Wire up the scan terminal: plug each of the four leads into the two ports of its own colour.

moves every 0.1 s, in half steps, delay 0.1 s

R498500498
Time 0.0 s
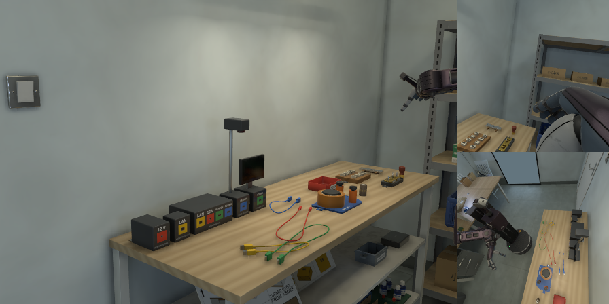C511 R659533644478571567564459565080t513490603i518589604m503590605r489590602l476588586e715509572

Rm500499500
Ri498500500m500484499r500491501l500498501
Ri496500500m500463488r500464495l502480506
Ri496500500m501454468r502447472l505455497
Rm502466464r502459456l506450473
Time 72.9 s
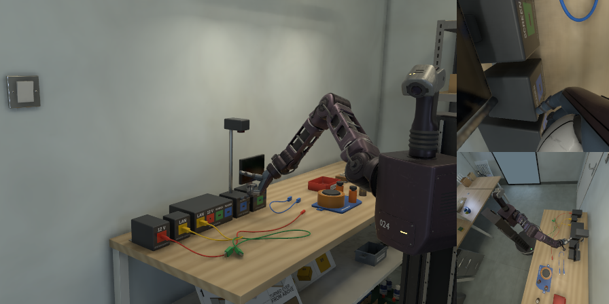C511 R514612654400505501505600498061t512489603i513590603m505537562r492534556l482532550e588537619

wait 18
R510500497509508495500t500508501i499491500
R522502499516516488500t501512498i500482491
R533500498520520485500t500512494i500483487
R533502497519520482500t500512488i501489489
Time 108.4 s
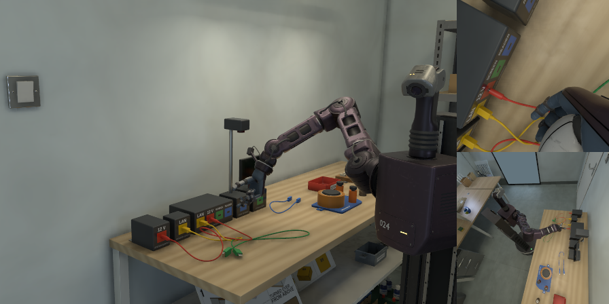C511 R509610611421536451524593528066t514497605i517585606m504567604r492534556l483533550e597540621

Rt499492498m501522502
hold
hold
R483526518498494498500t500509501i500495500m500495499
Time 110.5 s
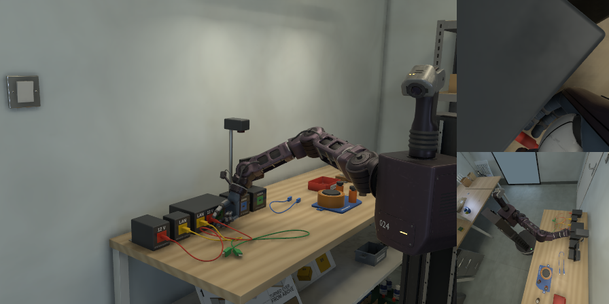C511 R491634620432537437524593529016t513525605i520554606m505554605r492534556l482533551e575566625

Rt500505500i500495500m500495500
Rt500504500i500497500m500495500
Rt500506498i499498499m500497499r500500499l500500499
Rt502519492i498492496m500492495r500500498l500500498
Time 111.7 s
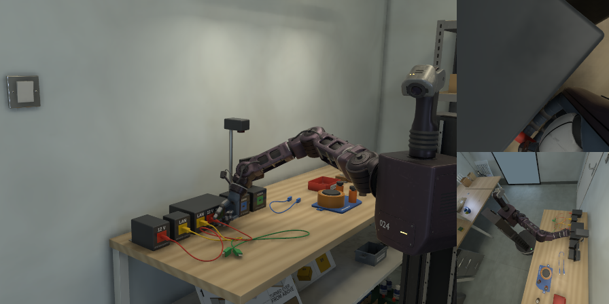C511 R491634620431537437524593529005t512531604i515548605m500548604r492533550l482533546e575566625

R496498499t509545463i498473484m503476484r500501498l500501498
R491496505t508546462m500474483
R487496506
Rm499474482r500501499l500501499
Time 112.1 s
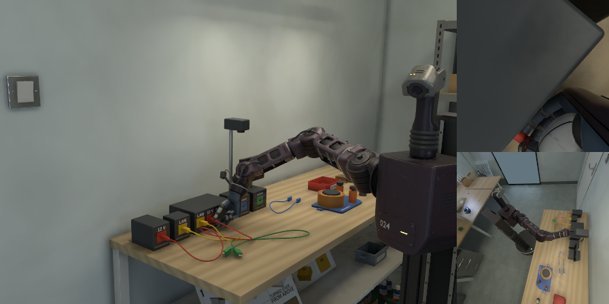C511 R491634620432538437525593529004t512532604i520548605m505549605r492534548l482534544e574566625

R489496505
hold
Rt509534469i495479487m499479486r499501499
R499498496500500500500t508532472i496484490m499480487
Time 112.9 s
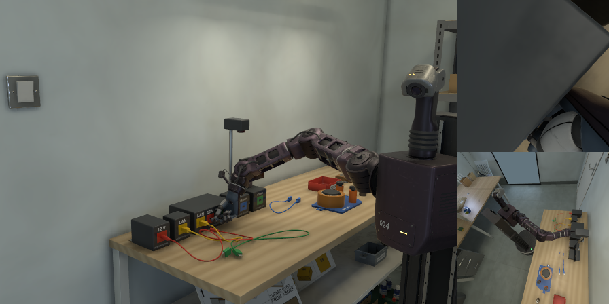C511 R489634621432537437524593528000t513546600i520543605m504535600r492533554l482533549e574567625

Rt504522485i495484491m499493495r500500497l500500498
Rt502514491i497490495m499497498l501500498
Rt500505497i499495499m500501501r500500498l501500498
R502498498t499498500i500499500m500505502r500500498
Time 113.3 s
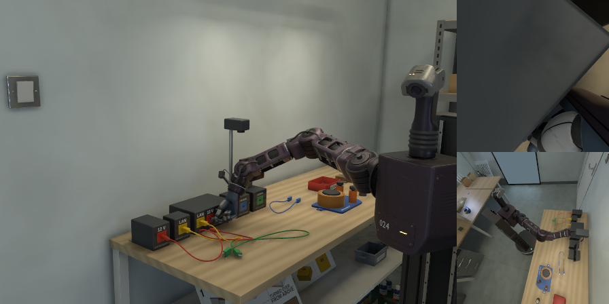C511 R489634621432537437524593528000t514548599i520540604m505534600r492533552l483533548e574567625

R516488504t499494502i500500501m500508503r500500499
R531476510t498484504i501507502m500516504r500500502l500500501
R544460506502504500500t498476504i501513502m500521505r500501503l500500503
R550448491502508502500t498476504i501514502m500520505
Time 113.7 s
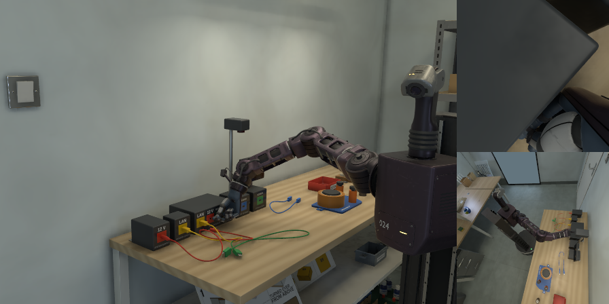C511 R493631623432537437524593529000t514544600i522545606m504539600r492533553l483533548e579563626

R553436469503512505500i500509501r500500502
R553430451503516505500i499503500
R552426443505518505500t500498501i498500499
R548430442503516505500m500499501
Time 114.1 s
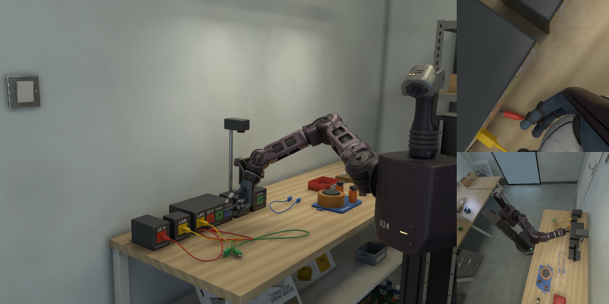C511 R504618617425537445525593528021t512522603i522556607m504557604r492534555l483533550e593548624

R532452460501510504500i499500499
R515480480t500501500
R501498496500500500500t501501500i499500499m501499500
hold
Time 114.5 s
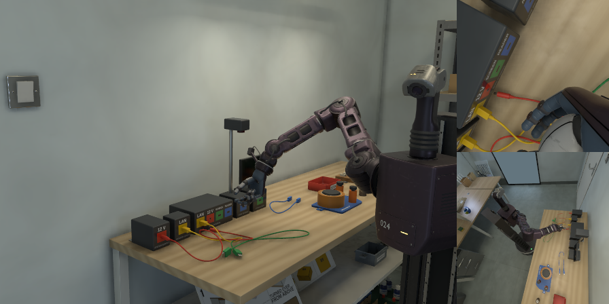C511 R509610611421536451524593528021t512522604i520555606m504556605r492534555l483533550e597540621

hold
R501498496i500502500
Rt500494502i500509502m499495497
Rt499482502i497521502m499484482
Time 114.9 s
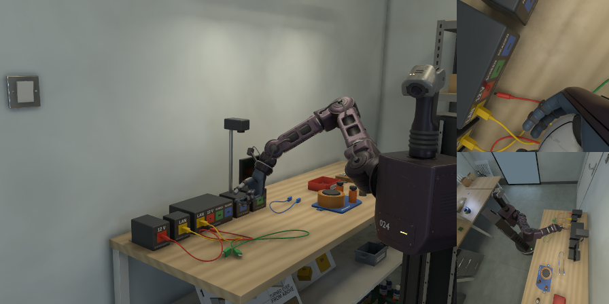C511 R509610611421536451525593528021t513522604i520557606m505555605r492534555l483533550e597540621

Rt500473500i496527499m500482468
Rt500474497i495522496m500490467
Rm501497480
Ri497505498m501500490
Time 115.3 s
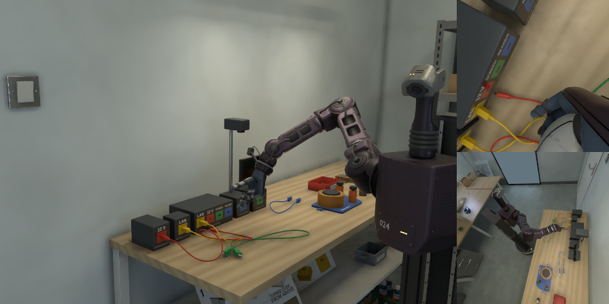C511 R509610611421536451525593528054t512494605i515585605m505537570r492534555l483533550e597540621

Rm500499495
Rm500500497
R498502500506500499500t500507501i499493499
R492510501521498493500t501511497i500488492
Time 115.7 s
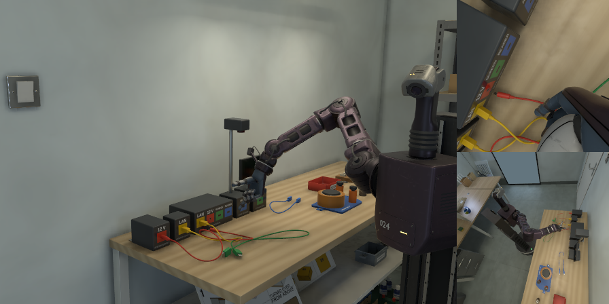C511 R509610611421536451525593528059t512490603i513587605m505537563r492534555l483533550e597540621

R488516500532494488500t500513493i500487489
R484520496536492487500t500512487i500490488
R484520498536492487500t500512489i500490493
R486520498536494487500t501511493i501490497
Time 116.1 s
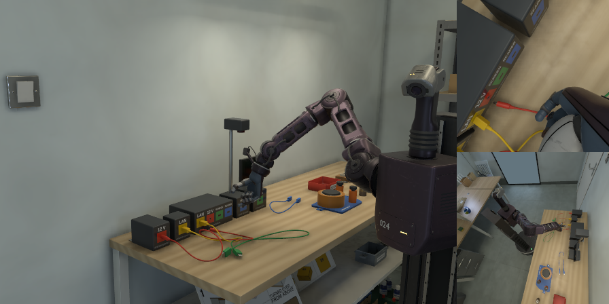C511 R507614611426551457529583548033t513507595i513569593m505537563r492534555l483533550e583530614

R486518498536494487500t501511498i501489500
R486518498536494487500t501511499i500495500e405464428
R486520498536492485500t501508500i501495500e412480433
R486522498535492483500t499497500i500498499m500500499e425496447
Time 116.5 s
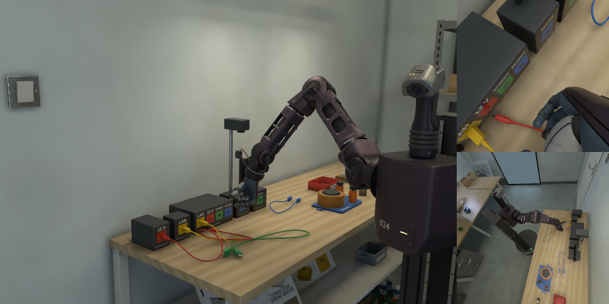C511 R504618612433567469533565568014t514521590i514558592m505537563r492534555l483533550e565522599

R488522498533492482500t499496500i500497500e440508463
R486520498535494483500t500501500e454518481
R486520498535494483500t501503500i500499500e460526494
R486520498535494483500t501504500m500500501e462532499
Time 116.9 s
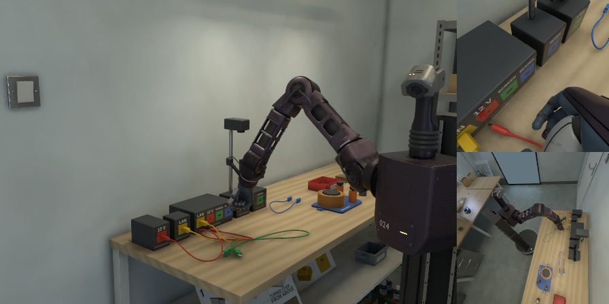C511 R501623612443581483536543583013t514520591i514555592m505537562r492534555l483533550e555524594

R486520498533494482500t501503499i501496499m500500501e460534498
R486520498533494480500t500502500i500500501e460538496
R486522498533494480500t500503499i500497499m500500499e458542496
R486522498533494478500t500500501i500502500m500501500e453544487
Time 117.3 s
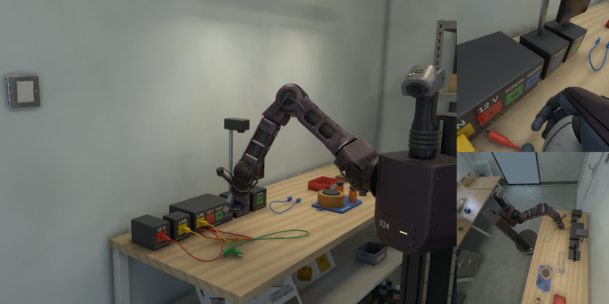C511 R499628613455589501536517592009t515524590i515554592m505536562r492534555l483533550e547532593

R488518498527496484500t500499500m500500501
R494508497514498490500m500500501
hold
R502498498
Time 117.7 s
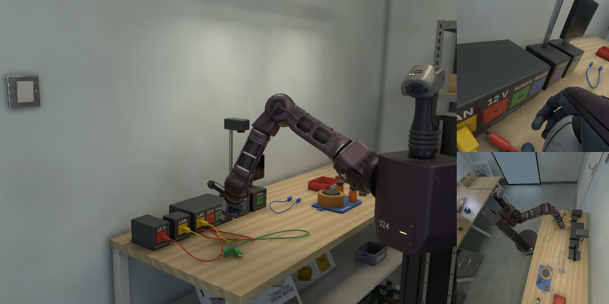C511 R497631613464592514535500594010t514524590i515555591m505537563r492534555l483533550e541536590

hold
R502502500
R500520500502504502500
R500540502501508504500
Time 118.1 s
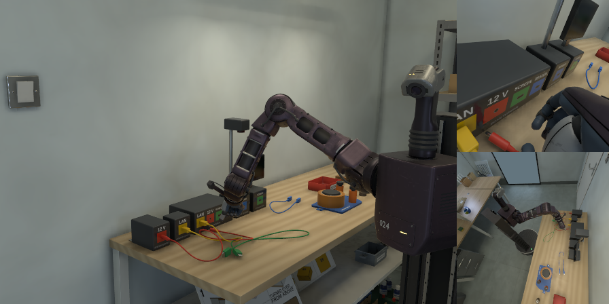C511 R497631613464592513535500594010t514523590i515555591m505537563r492534555l483533550e541537590

R497550504501508504500
R495546503500506502500
R494538503
R492530503
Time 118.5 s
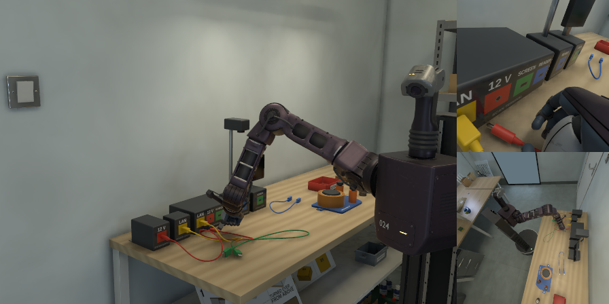C511 R496641614463591516539500592010t514523590i515555591m505537563r492534555l483533550e536545591

R485518506
R479508507
R477502509
R477500509
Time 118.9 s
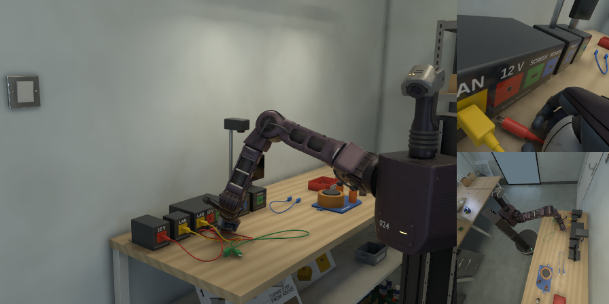C511 R493644615463591516539500592010t514523590i515555591m505537563r492534555l483533550e535549591

R485500506
R494500503
hold
Rt500500501
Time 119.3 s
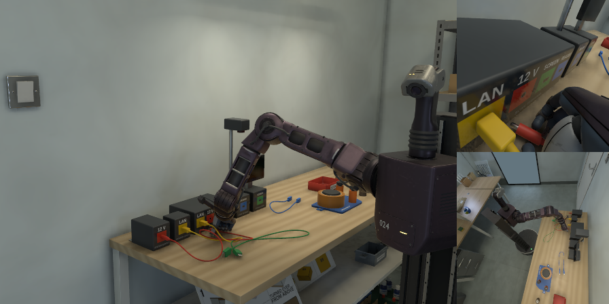C511 R490644617463591516539500592010t514523590i515555591m505537563r492534555l483533550e534550591

Ri499500501
Rt500504500i500495500
hold
Rt500504500i501495500
Ri501495500
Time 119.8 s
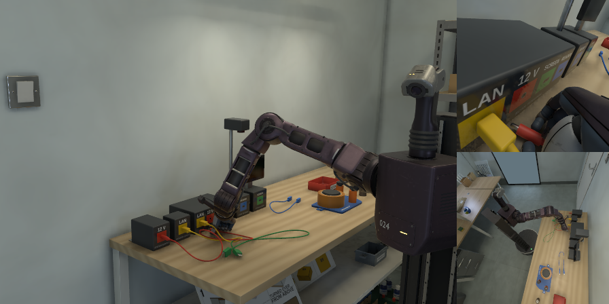C511 R490644617463591516539500592005t515527590i515551591m505537563r492534555l483533550e534550591

Ri501495500
Rt500498499i500499499
Rt500503498i500496497m500500498r500500499l500500499
Rt501508496i501493495m500500497r500500497l500500498
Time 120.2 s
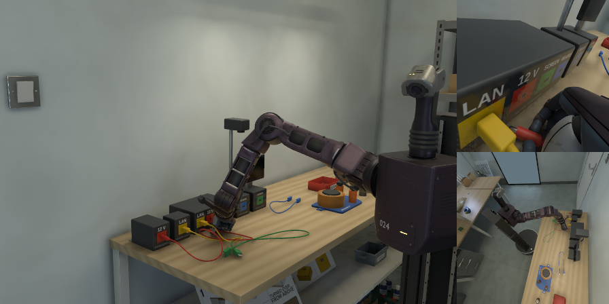C511 R490645617463591516539500592003t515526590i516549591m505537563r492534555l483533550e534550591

R508498497t501505498i501496498
R523494493t500504499i500497499m500500497r500500498l501500498
R538488491r500500498l501500498
R544486488i501496499m500500497r500500498
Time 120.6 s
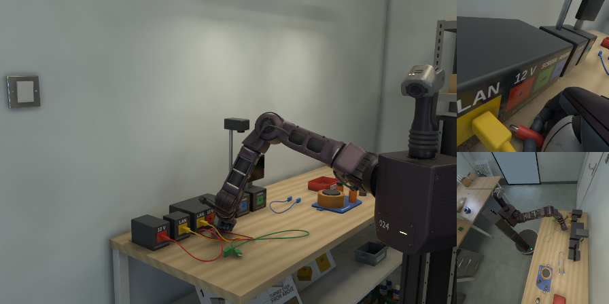C511 R492644616463591516539500592002t515528590i515548591m505537559r492534552l483533548e536548591

R540486489495500503500i501495498r500500498l500500498
R527486492484504512500
R515486494477506521500t501505498m500500497r499500498l500500498e541476536
R506484497472508526500e545480539
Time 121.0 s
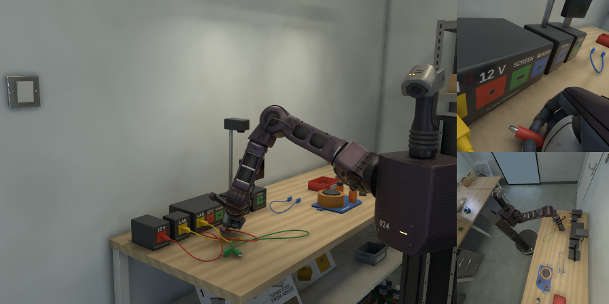C511 R499641614458590510540508591002t515528590i516548591m505537557r492533550l483533545e542543596

R505484497472508526500r500501498l500501499
R503486494470508526500m500501498r500501499l500501499
R503488494470508524500
R503488496468508524500
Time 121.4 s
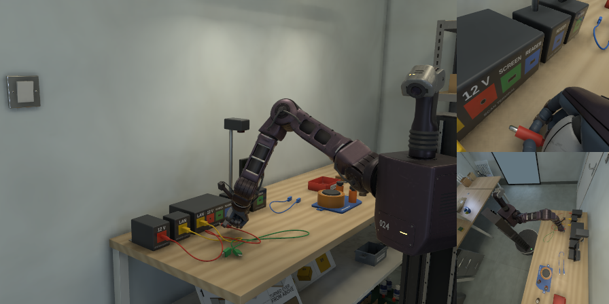C511 R499639613443582495541534585002t515528590i516548591m505537553r492534548l482534544e551540604

R503486496469508522500
R501486494469510522500r500501499l500501499
R501486494469510522500
R501488494469510522500
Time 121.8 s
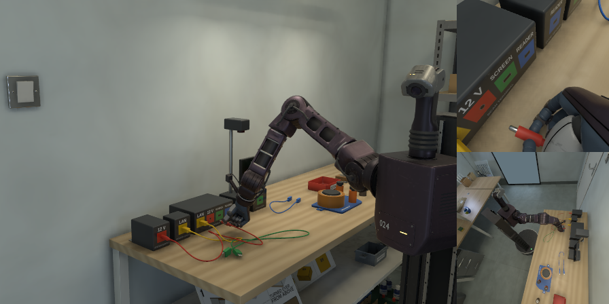C511 R499636612430569483539557572002t515528590i516548591m505538553r492535548l482534543e560539610

R501488496469508520500
R501488494469508520500
R501486494467510520500
R501488494467510520500
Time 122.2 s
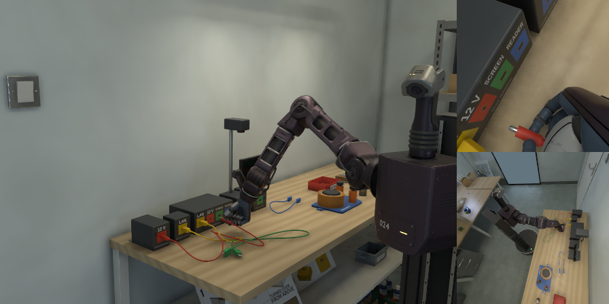C511 R498633611420554474534577555002t515528590i516548591m505538553r492535547l482535543e567540614

R501488494465508517500
R501488494465508517500
R501488496472506514500
R501494496485504508500
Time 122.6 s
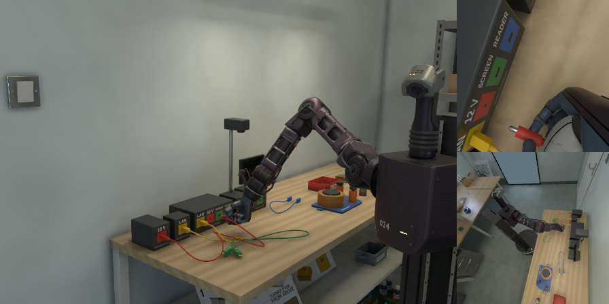C511 R498630610413536468526591532002t515528590i516548591m505538553r492535547l482535543e574542618

hold
hold
hold
R492502511497498495500
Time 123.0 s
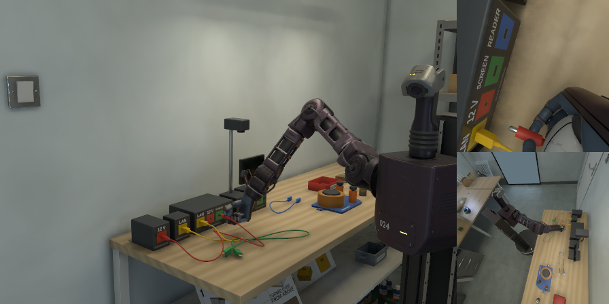C511 R498629610412533467525593528002t515528590i516548591m505538553r492535547l482535543e574542618

R479506519493494491500e411464443
R471510518491492489500r499501500e396476433
R474516515491492489500t501506498i501494497
R477518517493496491500
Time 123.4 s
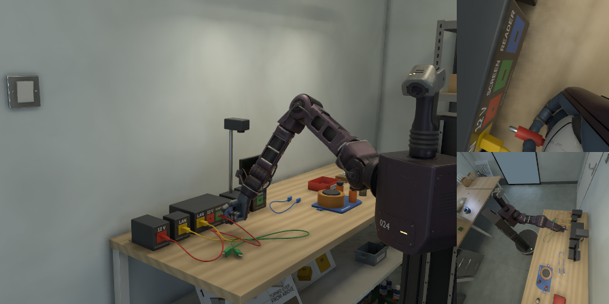C511 R494631613415537462529592525002t515528590i516548591m505538553r491535547l482535543e557537607

R484520516t501505499i501495498
R488518512498500498500
R493512507
Rt501505498
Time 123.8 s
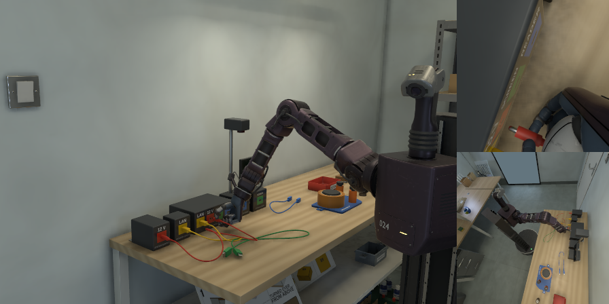C511 R491635616417539460532592523002t515528591i516548592m505538553r491536547l482535543e552541605

hold
hold
R502498500
R502498502
R497498504
